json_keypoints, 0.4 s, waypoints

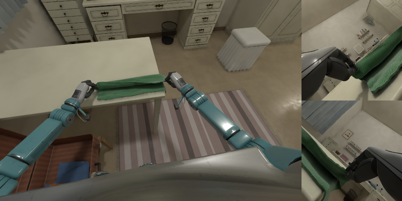R 576 -189 849, 68 23 -69, 66 23 72, 0, tips 15 38 125, 21 51 126, 4 46 124. L 593 222 841, 66 -28 -69, -64 27 -72, 0, tips 15 -51 120, 22 -54 124, 3 -52 123. Base. Head -10 58. Camera 122 -12 1391, 52 -9 -85, -17 -99 0
{"right": {"points": [494.0, -216.8, 931.9, 569.2, -190.9, 841.5, 582.3, -186.4, 855.9], "thumb": [14.6, 38.3, 124.5], "index": [21.4, 50.5, 125.7], "middle": [3.8, 46.5, 123.6]}, "left": {"points": [513.7, 256.3, 924.1, 587.0, 224.9, 833.9, 599.7, 219.5, 848.4], "thumb": [14.9, -50.8, 120.1], "index": [21.8, -54.2, 124.5], "middle": [3.0, -51.6, 123.1]}, "base": [0.0, 0.0, 0.000], "head": [-0.173, 1.012]}

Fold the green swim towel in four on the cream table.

{"right": {"points": [486.6, -217.9, 923.1, 564.4, -190.9, 835.2, 577.1, -186.5, 850.0], "thumb": [20.2, 78.0, 102.4], "index": [17.8, 21.8, 109.9], "middle": [5.4, 36.4, 117.5]}, "left": {"points": [506.5, 259.9, 915.4, 582.5, 227.3, 827.9, 594.8, 222.1, 842.7], "thumb": [19.8, -74.7, 104.7], "index": [19.2, -31.5, 112.5], "middle": [4.9, -43.8, 119.0]}, "base": [0.2, 0.0, 0.000], "head": [-0.173, 1.011]}
